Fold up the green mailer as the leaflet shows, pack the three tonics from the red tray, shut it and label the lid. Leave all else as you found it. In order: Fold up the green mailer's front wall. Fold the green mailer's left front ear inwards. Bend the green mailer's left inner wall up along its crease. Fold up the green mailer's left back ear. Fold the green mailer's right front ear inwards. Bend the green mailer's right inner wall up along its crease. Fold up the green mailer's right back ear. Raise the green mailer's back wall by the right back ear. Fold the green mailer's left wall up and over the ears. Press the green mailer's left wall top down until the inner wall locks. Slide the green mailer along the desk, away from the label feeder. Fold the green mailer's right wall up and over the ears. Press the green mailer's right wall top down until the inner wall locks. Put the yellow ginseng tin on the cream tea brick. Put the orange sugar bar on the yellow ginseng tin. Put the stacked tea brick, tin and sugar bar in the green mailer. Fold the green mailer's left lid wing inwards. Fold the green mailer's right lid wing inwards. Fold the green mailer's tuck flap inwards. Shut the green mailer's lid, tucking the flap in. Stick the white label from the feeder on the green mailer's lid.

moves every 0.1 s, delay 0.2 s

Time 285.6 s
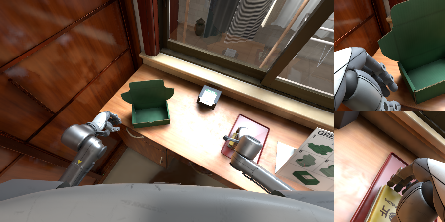C559 R596701326502600503555497583094t510496634i525607636m506606635r489607631e622629228 L440671332533594513516508402016t516466634i525433635m507433636r489433631e400638217 E502558

R500486499
R503474497t500499500i500502500m500503500r500502500
R516471489500499500500t499496499i500505499m500506500r500505500e522479489
R530474480t499493497i500508497m500509498r500509499e530469480
R539476474500498501500t499492496i500508496m500509497r500509498
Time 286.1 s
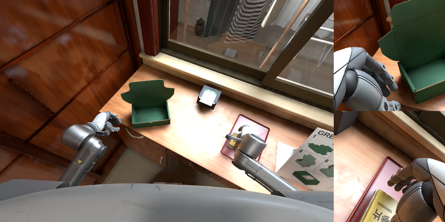C559 R599693324502600503555496584100t509493634i525609635m506609635r489610631e627624226 L440671332533594513516508402016t516466634i525433635m507433636r489433631e400638217 E502558

R538478475t499494497i500506497
R524486484
hold
R500498500
hold
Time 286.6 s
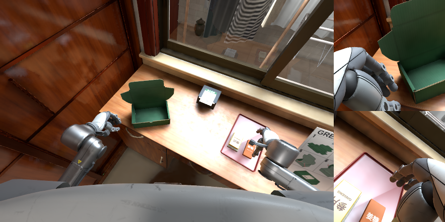C559 R613684316501600503553497585104t508485630i525617632m506618632r489619629e637610217 L440671332533594513516508402016t516466634i525433635m507433636r489433631e400638218 E502558

R499502499500500499500
R500519499
R500534499e488516503
R499537499500499499500
R499531499
